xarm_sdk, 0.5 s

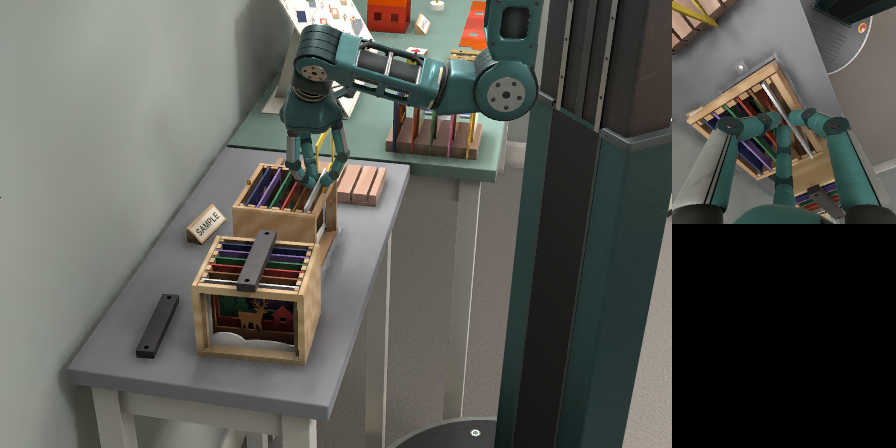R 282 -197 939, -4 3 -100, 18 98 2, 10, tips 0 -13 151, 14 8 152, -10 6 152. Base. Camera 897 1056 1673, -40 -76 -51, -89 46 0
arm.set_servo_cartesian([282.4, -196.9, 939.2, 178.8, -2.3, 170.0])
arm.set_gripper_position(60)
arm.move_thumb(0.0, -13.0, 151.0)
arm.move_index(13.6, 7.9, 152.4)
arm.move_middle(-10.2, 5.9, 151.7)
base.move(0.0, 0.0, 0.0)

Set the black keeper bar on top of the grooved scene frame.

arm.set_servo_cartesian([345.1, -188.6, 969.7, 179.5, -1.5, 183.0])
arm.set_gripper_position(303)
arm.move_thumb(0.0, -34.4, 152.7)
arm.move_index(30.0, 17.8, 152.9)
arm.move_middle(-30.4, 17.9, 152.6)
